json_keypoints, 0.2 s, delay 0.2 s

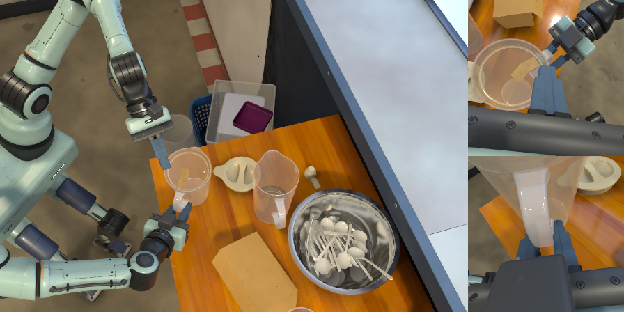R 427 136 70, -18 87 -46, 98 20 0, 22. L 380 165 212, 58 -41 -71, -58 -81 0, 0. Camera 770 -187 1101, -25 43 -86, 87 49 -1
{"right": {"points": [448.5, 31.6, 124.9, 406.5, 132.0, 70.1, 447.3, 140.4, 70.1]}, "left": {"points": [310.5, 214.0, 297.0, 373.9, 156.8, 212.1, 385.5, 173.1, 212.1]}}

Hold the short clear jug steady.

{"right": {"points": [448.4, 31.6, 125.2, 417.1, 134.1, 70.4, 436.7, 138.2, 70.4]}, "left": {"points": [313.5, 205.2, 297.2, 373.4, 142.0, 211.2, 397.8, 183.3, 211.3]}}
